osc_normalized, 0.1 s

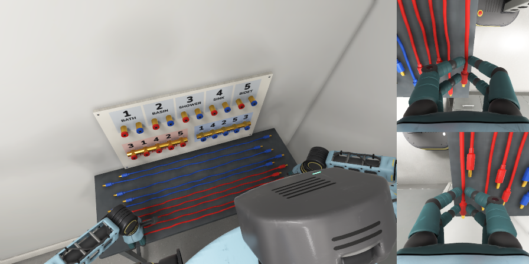R 295 -369 50, 0 0 -100, 100 1 0, 2, tips 19 -8 132, 19 10 132, -19 12 131, -19 -11 131. L 288 300 50, 0 0 -100, -100 -2 0, 2, tips 19 14 129, 19 -4 125, -19 -9 127, -19 15 130. Base. Camera 52 144 970, 55 -17 -82, -29 -96 1

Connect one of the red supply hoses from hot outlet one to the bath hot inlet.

[0.001, 0.001, 0.002, 0.000, 0.000, 0.000, 1.00, 0.000, 0.000, 0.000, 0.000, 0.000, 0.000, 0.000, 0.000, 0.000, 0.000, 0.000, 0.000, 0.000, 0.000, 0.000, 0.000, 0.000, 0.000, 1.00, 0.000, 0.000, 0.000, 0.000, 0.000, 0.000, 0.000, 0.000, 0.000, 0.000, 0.000, 0.000, 0.000, 0.000, 0.000]
